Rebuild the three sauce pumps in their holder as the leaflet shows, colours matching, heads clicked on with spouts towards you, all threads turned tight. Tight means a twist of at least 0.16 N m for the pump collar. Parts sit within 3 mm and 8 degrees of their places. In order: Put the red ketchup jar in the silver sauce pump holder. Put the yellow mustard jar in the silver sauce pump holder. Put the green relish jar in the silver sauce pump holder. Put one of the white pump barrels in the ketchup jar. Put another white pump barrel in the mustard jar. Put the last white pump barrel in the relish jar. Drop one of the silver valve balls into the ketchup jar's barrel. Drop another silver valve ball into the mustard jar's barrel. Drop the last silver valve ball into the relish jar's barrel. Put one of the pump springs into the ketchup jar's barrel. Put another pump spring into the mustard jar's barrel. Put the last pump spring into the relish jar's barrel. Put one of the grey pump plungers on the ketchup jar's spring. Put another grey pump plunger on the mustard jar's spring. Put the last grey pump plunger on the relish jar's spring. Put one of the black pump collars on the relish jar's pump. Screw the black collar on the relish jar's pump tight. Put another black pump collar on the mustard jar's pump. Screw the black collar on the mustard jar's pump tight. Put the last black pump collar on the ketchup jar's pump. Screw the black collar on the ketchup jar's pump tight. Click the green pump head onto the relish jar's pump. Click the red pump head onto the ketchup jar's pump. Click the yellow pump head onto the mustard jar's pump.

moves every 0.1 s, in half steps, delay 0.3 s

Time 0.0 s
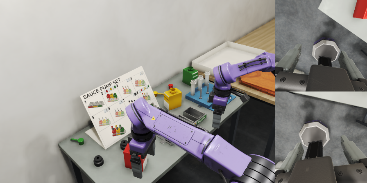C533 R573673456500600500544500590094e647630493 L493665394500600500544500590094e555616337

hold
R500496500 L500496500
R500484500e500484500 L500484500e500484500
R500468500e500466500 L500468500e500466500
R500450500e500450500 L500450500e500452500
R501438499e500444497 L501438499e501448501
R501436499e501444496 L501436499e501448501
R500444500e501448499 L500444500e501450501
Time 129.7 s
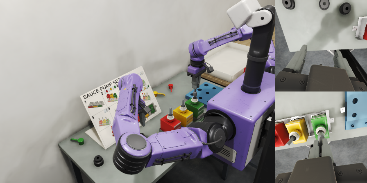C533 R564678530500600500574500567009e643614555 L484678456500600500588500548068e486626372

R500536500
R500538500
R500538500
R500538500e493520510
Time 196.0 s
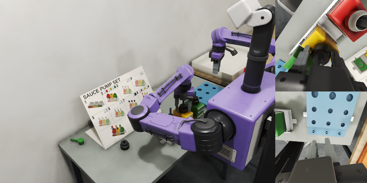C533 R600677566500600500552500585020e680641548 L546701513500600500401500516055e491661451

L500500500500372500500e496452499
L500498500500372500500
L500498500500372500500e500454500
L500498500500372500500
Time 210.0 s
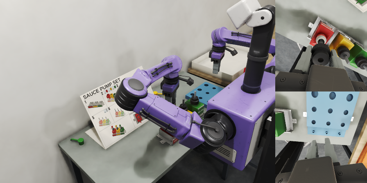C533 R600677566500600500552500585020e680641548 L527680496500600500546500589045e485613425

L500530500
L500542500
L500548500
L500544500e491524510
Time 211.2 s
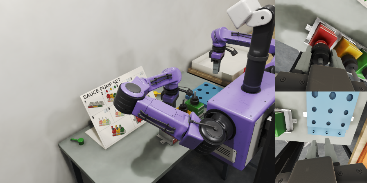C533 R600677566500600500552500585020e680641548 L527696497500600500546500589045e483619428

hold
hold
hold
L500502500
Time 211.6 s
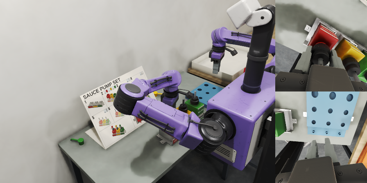C533 R600677566500600500552500585020e680641548 L527698497500600500546500589045e483621429

L500506500499508499500e496512502
L500506500499544499500e490524499
L500504500500586500500e484538497
L500500500501618499500e483546495
L500502500500628500500
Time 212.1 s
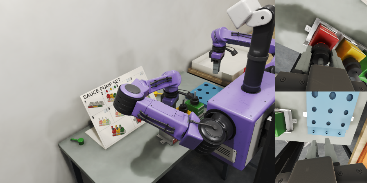C533 R600677566500600500552500585020e680641548 L527699496500600499553500585045e482622429

L500502500500630500500e484550497
L501500501500630500500
L500500500501630499500e489552498
L500500500501630499500
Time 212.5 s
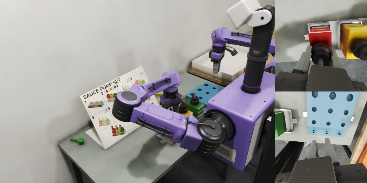C533 R600677566500600500552500585020e680642548 L527699496500600500593500536045e480628429

L500502500500630500500e491546498
L500502500500630500500e494546500
L500502500500630500500
L500502500500630500500e496546499
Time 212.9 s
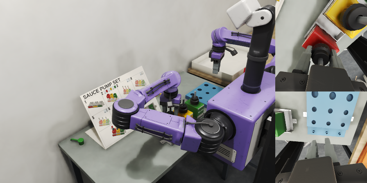C533 R600677566500600500552500585020e680642548 L527699496500600500586500449045e478638429

L500502500500630500500
L500502500500630500500e502550504
L500502500500630500500
L500502500500630500500e504552504
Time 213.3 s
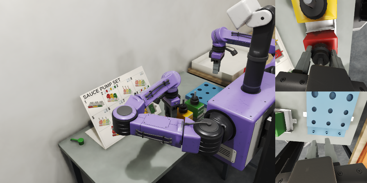C533 R600677566500600500552500585020e680642548 L527699496500600500532500405045e477644429

L500502500500630500500
L500502500500630500500e506550503
L500502500500630500500
L500502500500630500500e509550502
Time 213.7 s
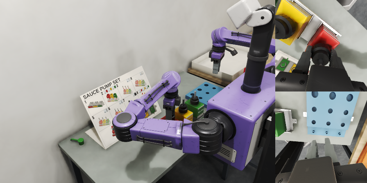C533 R600677566500600500552500585020e680641548 L527699496500600500446500416045e478654429

L500502500500630500500
L500502500500630500500e513550504
L500502500500630500500
L500502500500628500500
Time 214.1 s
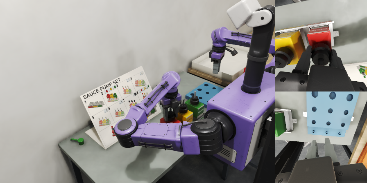C533 R600677566500600500552500585020e680642548 L527699496500600500404500471045e479660430

L500502500500612500500
L501502501500592500500
L501502501500556500500
L501502501500528500500
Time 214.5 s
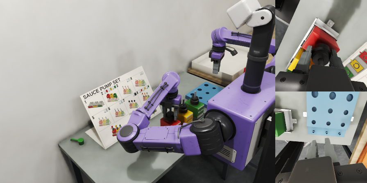C533 R600677566500600500552500585020e680641548 L527699496500600500416500555045e481669430

hold
hold
hold
L500502500500498500510
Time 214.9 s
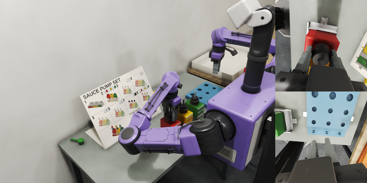C533 R600677566500600500552500585020e680641548 L527699496500600500433500574045e482671431

L500502500500498500509
hold
hold
L500498500500474500500
L500498500500432500500
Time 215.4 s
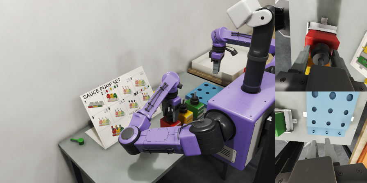C533 R600677566500600500552500585020e680641548 L527700497500600499433500574054e482671431

L500498500500392500500
L500500500500374500500e484452494
L500500500501368501500
L500500500500368500500e488456495
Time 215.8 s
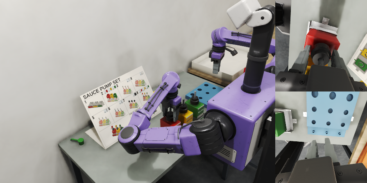C533 R600677566500600500552500585020e680641548 L527700497500600500417500556054e481667430

L500498500500366500500
L500498500500366500500e491456495
L500498500500366500500
L501500499500368500500e494458495
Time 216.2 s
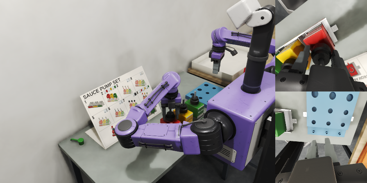C533 R600677566500600500552500585020e680641548 L527700497500600500401500489054e479660430

L500500500500368500500e496456496
L500498500500368500500e499462499
L500498500500366500500
L500500500500366500500e500456497
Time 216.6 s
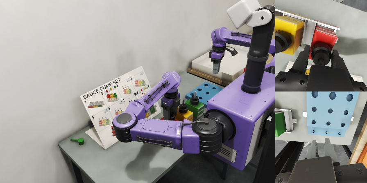C533 R600677566500600500552500585020e680641548 L527700497500600500441500419054e477652429

L500500500500366500500
L500498500500368500500e503456497
L500498500500368500500
L501498499500368500500e506460500
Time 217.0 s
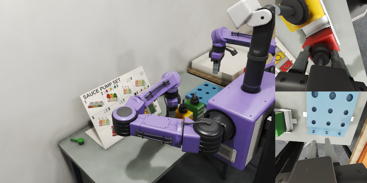C533 R600677566500600500552500585020e680641548 L527699497500600500519500402054e477644429

L500498500500366500500
L500500500500366500500e507458498
L500500500501366499500
L500500500501368499500e513460501
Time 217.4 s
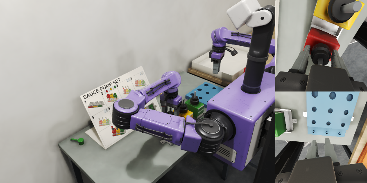C533 R600677566500600500552500585020e680642548 L527699497500600500585500447054e478636429

L500498500500392500500
L499498499499436499500
hold
hold
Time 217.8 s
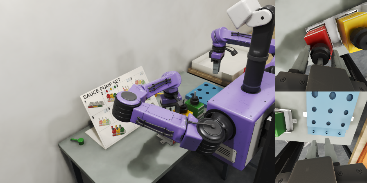C533 R600677566500600500552500585020e680642548 L527699497500600500593500536054e481626429

L500500500500500500486
hold
hold
hold
